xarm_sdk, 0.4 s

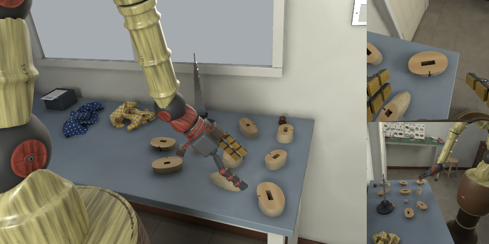R 419 -339 115, 4 -64 -76, -100 -7 1, 132. Base. Camera -328 -356 692, 86 19 -48, 16 -98 -11
arm.set_servo_cartesian([419.1, -339.3, 114.7, 179.2, -40.1, -85.4])
arm.set_gripper_position(850)
base.move(0.0, 0.0, 0.0)

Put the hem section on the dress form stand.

arm.set_servo_cartesian([418.3, -343.0, 107.2, 179.2, -40.1, -84.4])
